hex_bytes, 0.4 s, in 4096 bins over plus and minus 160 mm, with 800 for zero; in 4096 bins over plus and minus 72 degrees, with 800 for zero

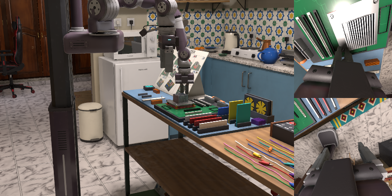R 72 216 1389, 0 100 0, 13 0 -99, 94. L 189 443 1847, 1 100 0, -100 1 7, 13. Base. Camera 512, 0 24 97, 100 1 0

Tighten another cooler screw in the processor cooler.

8008008008008008000007F57FE7FB7FB7FF293DDA800800800
